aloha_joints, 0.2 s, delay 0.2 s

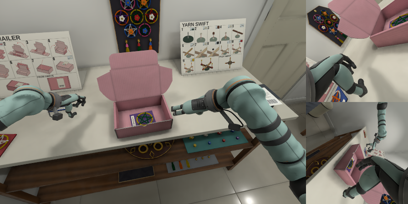R joints 43 39 -17 118 92 -96 -20, 510 -120 919, 50 1 -86, -2 100 0, 70, tips 12 -2 104, 18 81 106, 3 80 105. L joints 44 70 -37 97 81 -52 26, 584 316 846, 10 -5 -99, -92 38 -11, 22, tips 13 -15 90, 14 -63 91, 5 -36 63. Torso joints 197. Base. Head 0 35. Camera 177 1 1317, 70 0 -72, 0 -100 0
[0.771, 1.228, -0.649, 1.693, 1.415, -0.904, 0.447, 0.27, 0.013, -0.015, 0.090, 0.014, -0.063, 0.091, 0.005, -0.036, 0.063, 0.757, 0.677, -0.296, 2.053, 1.598, -1.667, -0.348, 0.86, 0.012, -0.002, 0.104, 0.018, 0.081, 0.106, 0.003, 0.080, 0.105, 0.197, 0.000, 0.000, 0.000, -0.002, 0.616]

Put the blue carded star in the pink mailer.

[0.769, 1.203, -0.634, 1.514, 1.279, -0.897, 0.626, 0.28, 0.013, -0.015, 0.090, 0.014, -0.063, 0.091, 0.005, -0.036, 0.063, 0.757, 0.677, -0.296, 2.053, 1.598, -1.668, -0.347, 0.86, 0.012, -0.002, 0.104, 0.018, 0.081, 0.105, 0.003, 0.080, 0.105, 0.197, 0.000, 0.000, 0.000, -0.002, 0.616]
